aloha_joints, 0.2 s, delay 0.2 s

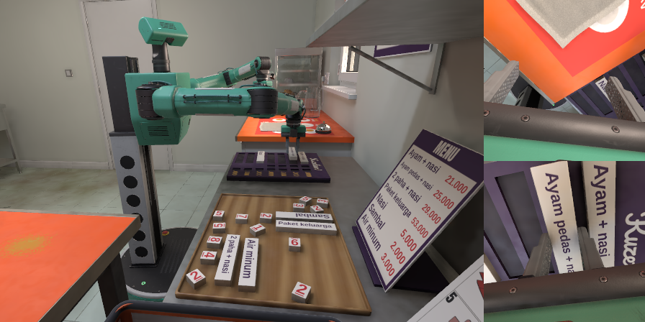R joints 91 17 -99 82 92 -81 -18, 639 -27 61, 0 0 -100, 99 -13 0, 33. L joints 102 52 -84 112 -77 102 -84, 520 242 254, 0 -1 -100, 56 -83 0, 110. Torso joints 566. Base. Camera 376 -1247 424, 2 95 -32, 100 -2 -2
[1.783, 0.901, -1.459, 1.947, -1.339, 1.774, -1.470, 1.00, 1.583, 0.296, -1.732, 1.423, 1.600, -1.419, -0.317, 0.30, 0.566, 0.000, 0.000, 0.000]

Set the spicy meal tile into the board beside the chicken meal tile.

[1.783, 0.901, -1.459, 1.947, -1.339, 1.774, -1.469, 1.00, 1.559, 0.296, -1.740, 1.416, 1.580, -1.400, -0.320, 0.21, 0.566, 0.000, 0.000, 0.000]
